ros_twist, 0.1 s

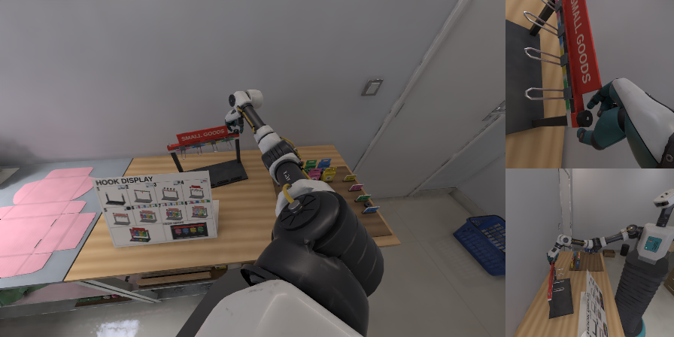R 532 -638 239, 7 -25 -97, 97 25 1, 24, tips 15 20 124, 16 73 125, 6 44 74, -10 40 66, -21 39 59. Base. Head -56 46. Camera 38 -73 732, 39 -57 -72, -82 -57 0

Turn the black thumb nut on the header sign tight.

twist: {linear: {x: 0.000, y: 0.000, z: 0.000}, angular: {x: 0.00, y: 0.00, z: 0.00}}
gripper: {position: 0.023}
thumb: {thumb_x: 0.000, thumb_y: 0.000, thumb_z: 0.000}
index: {index_x: 0.000, index_y: 0.000, index_z: 0.000}
middle: {middle_x: 0.000, middle_y: 0.000, middle_z: 0.000}
ring: {ring_x: 0.000, ring_y: 0.000, ring_z: 0.000}
little: {little_x: 0.000, little_y: 0.000, little_z: 0.000}
cmd_vel: {linear: {x: 0.000, y: 0.000}, angular: {z: 0.00}}
head: {pan: 0.00, tilt: 0.00}
